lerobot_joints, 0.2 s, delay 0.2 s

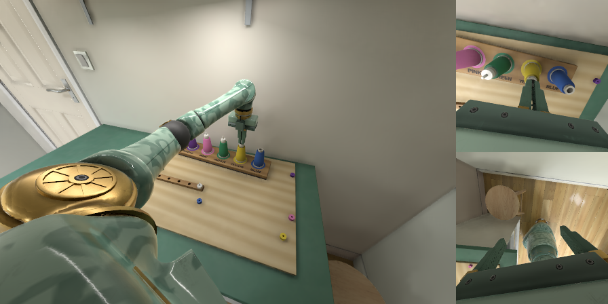R joints 105 74 -87 125 -124 119 -128, 386 -328 220, 0 0 -100, -65 -76 0, 110. L joints 69 47 -40 67 109 -133 82, 565 448 145, 1 0 -100, 44 -90 0, 4. Torso joints 299. Base. Head 48 39. Camera 135 61 546, 52 58 -63, 74 -67 0
{"right_j1.pos": 105.2, "right_j2.pos": 73.6, "right_j3.pos": -87.1, "right_j4.pos": 125.2, "right_j5.pos": -123.6, "right_j6.pos": 119.2, "right_j7.pos": -128.1, "right_grip.pos": 100, "left_j1.pos": 69.5, "left_j2.pos": 47.3, "left_j3.pos": -40.2, "left_j4.pos": 67.1, "left_j5.pos": 109.1, "left_j6.pos": -132.8, "left_j7.pos": 81.7, "left_grip.pos": 4, "t1.pos": 299.3, "forward.pos": 0.0, "left.pos": 0.0, "turn_left.pos": 0.0, "pan.pos": 48.1, "tilt.pos": 39.1}

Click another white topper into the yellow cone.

{"right_j1.pos": 105.4, "right_j2.pos": 73.6, "right_j3.pos": -87.0, "right_j4.pos": 125.2, "right_j5.pos": -123.6, "right_j6.pos": 119.4, "right_j7.pos": -128.2, "right_grip.pos": 100, "left_j1.pos": 71.5, "left_j2.pos": 47.8, "left_j3.pos": -41.7, "left_j4.pos": 67.1, "left_j5.pos": 112.6, "left_j6.pos": -135.7, "left_j7.pos": 84.1, "left_grip.pos": 0, "t1.pos": 298.4, "forward.pos": 0.1, "left.pos": 0.0, "turn_left.pos": 0.0, "pan.pos": 47.9, "tilt.pos": 39.2}
